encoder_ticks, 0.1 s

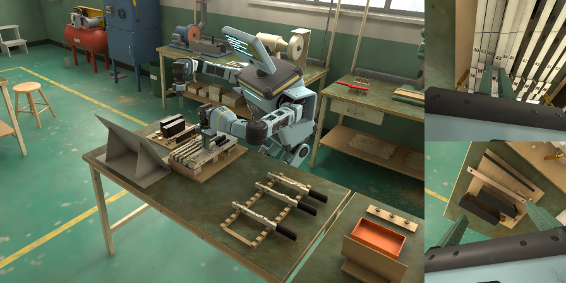R joints 126 54 -84 104 -81 102 -108, 490 -288 223, 0 0 -100, 35 94 0, 110. L joints 113 25 -87 98 88 -92 -82, 493 78 109, 0 0 -100, 41 -91 0, 12. Torso joints 412. Base. Camera 1156 1461 1032, -39 -77 -50, -90 44 1
3477,2663,1092,3231,1125,3204,816,110,3335,2327,1056,3162,3044,1001,1109,12,412,0,0,2048

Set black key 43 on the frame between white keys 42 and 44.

3477,2663,1093,3231,1126,3204,816,110,3322,2328,1050,3163,3030,1012,1109,0,412,0,0,2048
